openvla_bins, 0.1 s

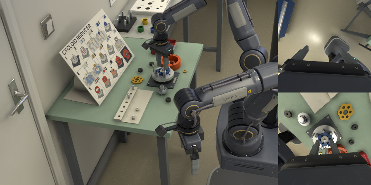R 110 -128 1961, 9 79 61, -66 -41 63, 36. L 159 206 1331, 9 79 61, -19 -59 79, 110. Base. Camera 1186, -9 -79 -61

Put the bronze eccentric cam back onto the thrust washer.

135 119 125 128 128 128 61 128 128 128 128 128 128 255 128 128 128
